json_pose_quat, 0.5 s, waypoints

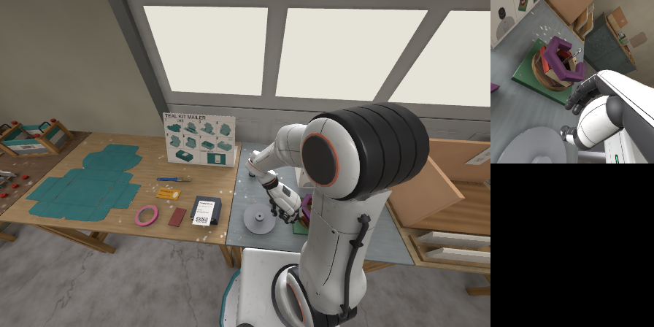R 343 29 84, -22 6 -97, -27 -96 0, 36, tips 21 38 176, 34 95 178, 9 95 178, -14 57 94, -30 55 84. Base. Camera 18 164 799, 65 6 -76, 9 -100 0
{"arm": {"position": [0.343, 0.029, 0.084], "rotation": [0.016, -0.984, 0.134, 0.113], "gripper": 0.036, "thumb": [0.021, 0.038, 0.176], "index": [0.034, 0.095, 0.178], "middle": [0.009, 0.095, 0.178], "ring": [-0.014, 0.057, 0.094], "little": [-0.030, 0.055, 0.084]}, "base": [0.000, 0.000, 0.000]}

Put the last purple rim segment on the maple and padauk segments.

{"arm": {"position": [0.383, 0.027, 0.080], "rotation": [0.061, -0.879, 0.462, 0.102], "thumb": [0.022, 0.038, 0.176], "ring": [-0.014, 0.056, 0.094], "little": [-0.030, 0.056, 0.084]}}
